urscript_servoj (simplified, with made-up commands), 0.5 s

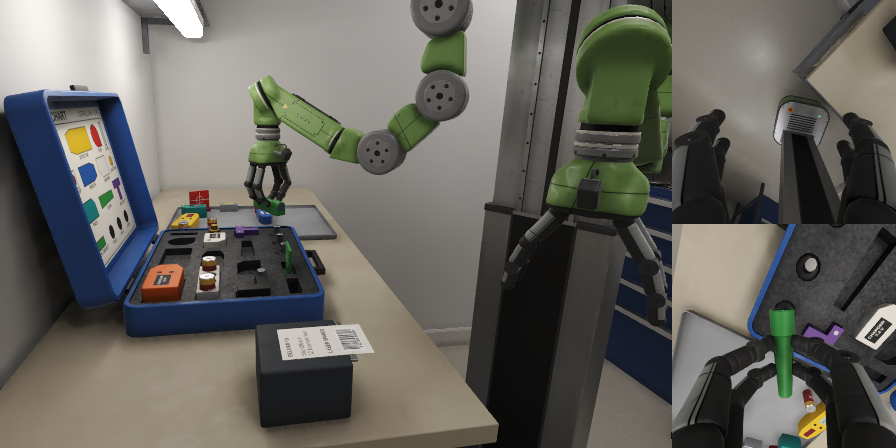R joints 62 -5 38 85 107 162 45, 262 -549 980, 0 -1 -100, 100 -1 0, 14, tips 19 -16 146, 18 14 146, -18 15 146, -18 -15 146. L joints 6 -45 78 84 71 -161 166, 370 229 1026, 0 0 -100, 19 -98 0, 126, tips 18 74 147, 18 -74 147, -18 -74 147, -18 74 147. Torso joints 823. Base. Camera 907 395 1225, -66 -71 -26, -74 68 3
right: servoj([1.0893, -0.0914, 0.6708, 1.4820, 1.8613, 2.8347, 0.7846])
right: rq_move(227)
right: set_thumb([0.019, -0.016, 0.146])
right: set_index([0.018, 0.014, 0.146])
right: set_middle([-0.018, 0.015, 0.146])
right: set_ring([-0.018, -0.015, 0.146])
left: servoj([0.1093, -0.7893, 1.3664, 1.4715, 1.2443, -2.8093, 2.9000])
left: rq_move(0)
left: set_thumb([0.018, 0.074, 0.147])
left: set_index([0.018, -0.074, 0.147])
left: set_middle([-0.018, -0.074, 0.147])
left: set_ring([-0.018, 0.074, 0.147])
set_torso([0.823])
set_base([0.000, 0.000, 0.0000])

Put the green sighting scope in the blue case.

right: servoj([0.7554, -0.0224, 0.5215, 1.5621, 1.8354, 2.8715, 1.5396])
right: rq_move(255)
right: set_thumb([0.019, -0.009, 0.143])
right: set_index([0.018, 0.004, 0.142])
right: set_middle([-0.018, 0.003, 0.141])
right: set_ring([-0.018, -0.003, 0.141])
left: servoj([0.1100, -0.7899, 1.3669, 1.4715, 1.2455, -2.8091, 2.8997])
set_base([0.000, 0.000, 0.0002])
